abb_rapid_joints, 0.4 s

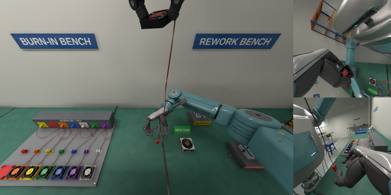R joints 83 20 -84 65 139 -90 -33, 408 -39 128, -81 1 -59, -3 100 5, 15, tips 17 26 107, 18 67 107, 6 44 74. L joints 131 14 -58 74 136 -92 -48, 354 -18 534, 22 -26 -94, 63 77 -7, 24, tips 14 -16 124, 15 -66 125, 7 -45 63. Torso joints 257. Base. Head 0 37. Camera 176 0 518, 80 0 -60, 0 -100 0
T_ROB_R: MoveAbsJ [82.8,20.3,-83.9,65.1,139.3,-89.7,-33.4], vmax, fine, tool0;
T_ROB_R: g_MoveTo 14.6;
T_ROB_R: Set_thumb [17.5,26.1,106.6];
T_ROB_R: Set_index [17.5,67.4,107.2];
T_ROB_R: Set_middle [6.5,43.9,74.5];
T_ROB_L: MoveAbsJ [131.2,14.2,-57.8,73.5,135.8,-91.7,-48.3], vmax, fine, tool0;
T_ROB_L: g_MoveTo 24.3;
T_ROB_L: Set_thumb [14.1,-15.9,124.3];
T_ROB_L: Set_index [14.8,-65.7,125.3];
T_ROB_L: Set_middle [6.7,-44.7,62.8];
Set_torso [256.7];
Set_base [0.0,0.0,0.0];
Set_head [0.1,36.8];

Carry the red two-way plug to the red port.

T_ROB_R: MoveAbsJ [83.1,23.6,-85.5,71.9,141.0,-86.6,-32.3], vmax, fine, tool0;
T_ROB_R: g_MoveTo 14.2;
T_ROB_R: Set_thumb [17.5,26.0,106.6];
T_ROB_R: Set_index [17.5,67.5,107.0];
T_ROB_R: Set_middle [6.5,44.0,74.5];
T_ROB_L: MoveAbsJ [131.4,14.1,-57.8,73.2,135.9,-91.8,-48.3], vmax, fine, tool0;
T_ROB_L: g_MoveTo 9.3;
T_ROB_L: Set_thumb [14.6,-27.6,122.6];
T_ROB_L: Set_index [16.4,-55.2,122.6];
T_ROB_L: Set_middle [6.6,-44.7,62.7];
Set_torso [255.2];
